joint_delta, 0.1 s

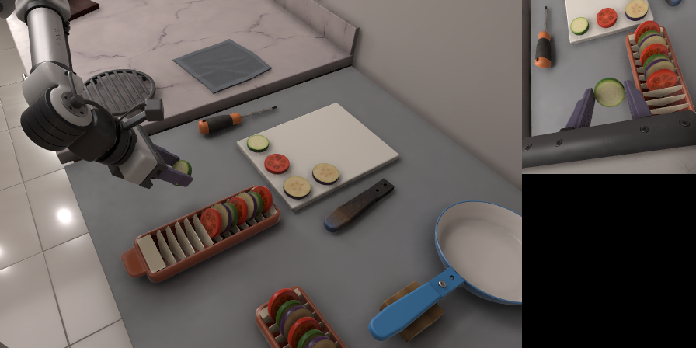R joints -16 106 90 140 119 88 -106, 553 -305 92, 59 -24 -77, -37 -93 0, 45. Torso joints 635. Base. Camera 258 -687 593, 55 38 -74, 60 -80 3

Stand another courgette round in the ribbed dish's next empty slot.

R510503502514507514479499 B500500500
